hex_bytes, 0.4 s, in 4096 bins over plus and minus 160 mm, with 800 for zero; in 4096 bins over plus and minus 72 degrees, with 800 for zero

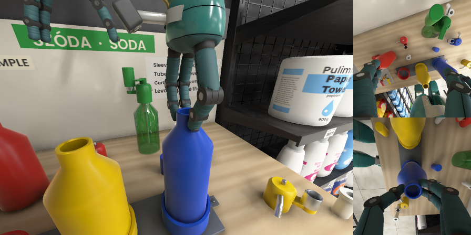R 17 68 179, -1 100 2, -35 -2 94, 25, tips 0 -21 145, 12 20 146, -12 22 146. L -203 -63 300, -1 100 0, 100 1 1, 126, tips 0 75 145, 12 -74 147, -12 -74 147. Base. Camera 298, 0 37 93, 100 0 0

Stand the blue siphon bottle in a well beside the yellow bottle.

8027F28FD800800800E99800800800800800800800800800800800800800800800000800800800800800800800800800800800800
